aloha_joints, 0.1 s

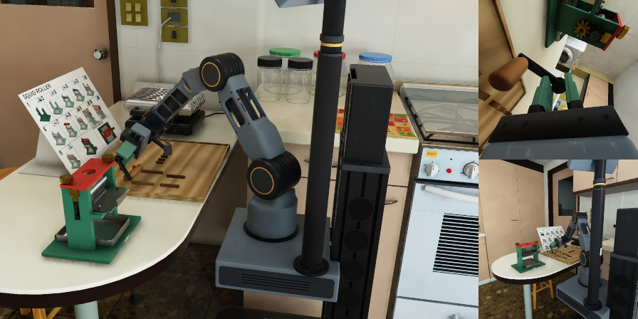R joints 28 30 101 66 86 -71, 514 -50 874, 24 91 -34, -37 41 83, 23. Torso joints 320. Base. Camera -53 1248 1436, 15 -91 -38, -98 -18 2
[0.495, 0.529, 1.769, 1.154, 1.507, -1.236, 0.25, 0.320, 0.000, 0.000, 0.000]

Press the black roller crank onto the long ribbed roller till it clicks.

[0.435, 0.568, 1.788, 1.193, 1.621, -1.464, 0.00, 0.320, 0.000, 0.000, 0.000]
